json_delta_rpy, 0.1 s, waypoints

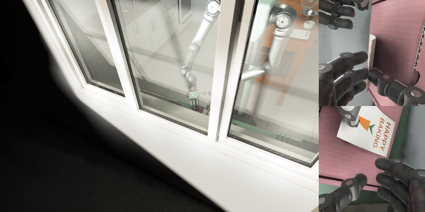R 556 -96 131, 32 40 -86, 81 35 47, 11, tips 0 -16 145, 23 13 146, 0 13 146, -23 14 147. L 498 -6 113, 92 -8 -38, -39 -2 -92, 0, tips 0 3 141, 23 -15 147, 0 -10 144, -23 -14 147. Base. Camera 1530 461 1365, -49 -48 -72, -61 79 -11

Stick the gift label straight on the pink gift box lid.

{"right": {"position": {"x": 40.4, "y": 58.5, "z": -15.7}, "rotation": {"roll": -0.2, "pitch": -0.3, "yaw": -0.1}, "grip": 0.10, "thumb": {"thumb_x": 0.0, "thumb_y": -0.8, "thumb_z": 0.7}, "index": {"index_x": 0.0, "index_y": -0.2, "index_z": -0.3}, "middle": {"middle_x": 0.0, "middle_y": -0.2, "middle_z": -0.3}, "ring": {"ring_x": 0.0, "ring_y": -0.5, "ring_z": -0.6}}, "left": {"position": {"x": -0.5, "y": -0.9, "z": 0.0}, "rotation": {"roll": 0.4, "pitch": -0.4, "yaw": 0.1}, "thumb": {"thumb_x": 0.0, "thumb_y": -6.7, "thumb_z": -3.2}, "index": {"index_x": 0.0, "index_y": -0.1, "index_z": 0.0}, "middle": {"middle_x": 0.0, "middle_y": 11.7, "middle_z": -5.6}, "ring": {"ring_x": 0.0, "ring_y": -0.1, "ring_z": 0.0}}, "base": {"forward": -0.2, "left": 0.7, "turn_left": 0.0}}
